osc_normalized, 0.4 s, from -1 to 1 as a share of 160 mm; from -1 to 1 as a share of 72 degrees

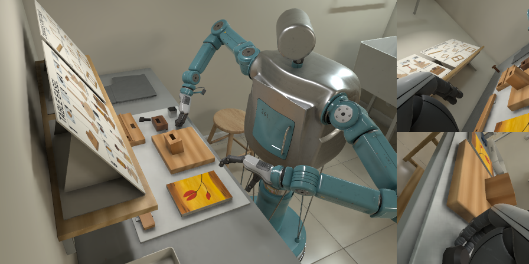R 321 -412 26, 27 -18 -95, 56 83 0, 32, tips 15 20 125, 21 67 125, 4 68 126. L 438 144 197, 26 -51 -82, -37 73 -57, 96, tips 15 12 123, 21 -106 124, 4 -106 125. Camera 957 651 895, -46 -65 -60, -84 55 5

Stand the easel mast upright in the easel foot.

[0.001, -0.002, 0.214, -0.010, -0.009, -0.001, -0.18, -0.002, -0.087, 0.001, -0.001, 0.097, 0.000, 0.000, 0.098, 0.001, 0.000, 0.000, 0.000, 0.000, 0.000, 0.000, -1.00, 0.000, 0.000, 0.000, 0.000, 0.000, 0.000, 0.000, 0.000, 0.000]
